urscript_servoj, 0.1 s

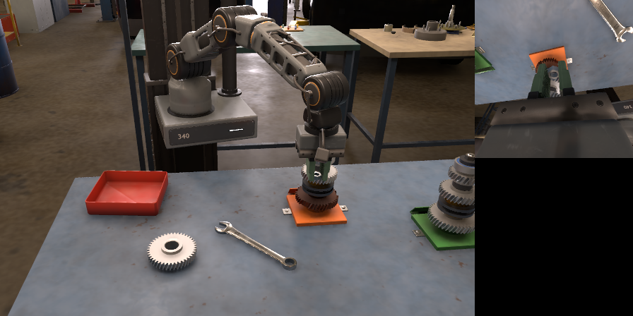R joints -16 56 53 0 71 -149, 645 174 180, 0 0 -100, -25 -97 0, 18. Torso joints 531. Base. Camera 1355 -216 636, -85 25 -47, 28 96 0
servoj([-0.2875, 0.9770, 0.9179, 0.0043, 1.2474, -2.6064])
rq_move(206)
set_torso([0.531])
set_base([0.000, 0.000, 0.0000])

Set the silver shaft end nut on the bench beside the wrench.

servoj([-0.2658, 1.0963, 0.8344, 0.0042, 1.2114, -2.5497])
rq_move(227)
set_base([0.000, 0.000, 0.0002])
